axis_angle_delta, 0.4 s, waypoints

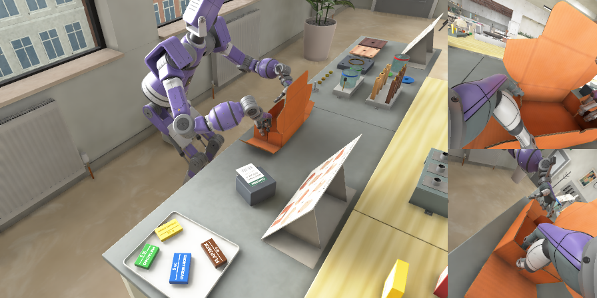R 528 -112 50, 18 -2 -98, 11 99 0, 0, tips 14 39 124, 23 52 124, 3 53 125, -10 43 55. L 559 138 79, -2 -79 -61, -100 4 -3, 96, tips 14 26 117, 22 -94 127, 6 -103 126, -10 -40 66. Base. Camera 969 -1257 925, -39 68 -62, 88 48 -3

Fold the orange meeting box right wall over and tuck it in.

right position: 0.2 -0.2 0.1; rotation: -0.10 0.94 -0.32 0.7; gripper: 0.7; thumb: 0.0 -0.4 0.0; index: 0.0 0.5 0.0; middle: -0.2 0.5 0.0; ring: 0.0 -0.1 0.1
left position: -0.5 0.0 -0.5; rotation: 0.16 0.98 -0.09 1.5; thumb: 0.0 0.0 0.0; index: -0.1 0.0 0.0; middle: 0.0 0.0 0.0; ring: 0.0 0.0 0.0
base: 0.0 0.0 0.0
